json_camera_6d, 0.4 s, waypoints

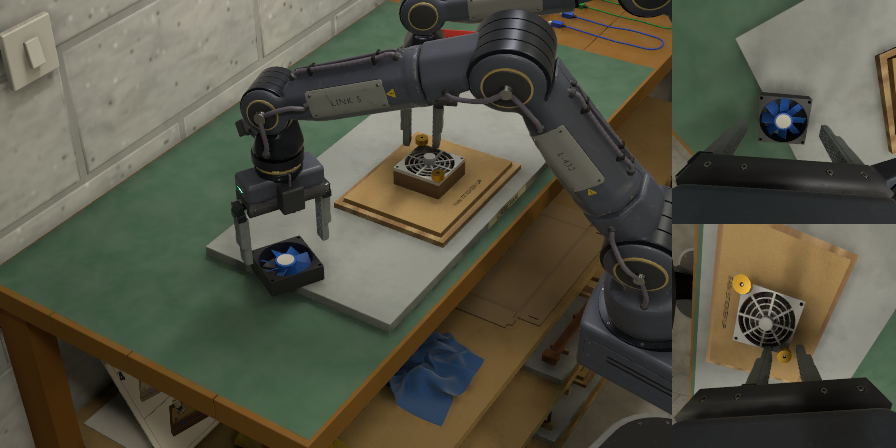R 133 -134 1706, 4 80 59, -98 -10 19, 34. L -70 25 1516, 4 81 59, 90 -29 33, 104. Base. Camera 986, -4 -81 -59
{"right": {"position": [0.133, -0.134, 1.706], "rotation": [-0.211, 0.586, -0.782, -0.977, -0.096, 0.191], "gripper": 0.034}, "left": {"position": [-0.070, 0.025, 1.516], "rotation": [-0.441, -0.515, 0.735, 0.897, -0.289, 0.335], "gripper": 0.104}, "base": [0.000, 0.000, 0.000]}

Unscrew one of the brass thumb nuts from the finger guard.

{"right": {"position": [0.135, -0.136, 1.706], "rotation": [-0.209, 0.587, -0.782, -0.977, -0.096, 0.189], "gripper": 0.000}, "left": {"position": [-0.069, 0.023, 1.514], "rotation": [-0.441, -0.516, 0.735, 0.897, -0.289, 0.336], "gripper": 0.104}, "base": [0.000, 0.000, 0.000]}
